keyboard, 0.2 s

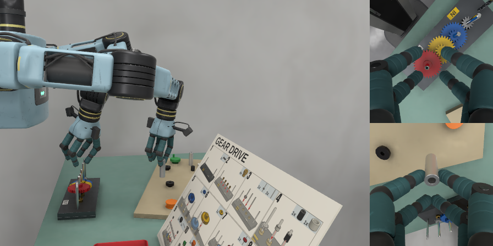R -75 283 935, -16 99 6, -33 0 -94, 12, tips 19 -14 130, 19 15 131, -19 7 128, -19 -7 128. L -305 271 885, -31 93 20, 55 1 83, 22, tips 19 19 131, 19 -19 131, -19 -19 131, -19 19 131. Base. Camera 424, 1 17 98, 100 -3 0

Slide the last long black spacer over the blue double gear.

R> d37 r22 s10 x12 thumb 0 -1 1 index 0 1 1 middle 0 1 1 ring 0 0 1 L> d39 r7 w37 e9 z2
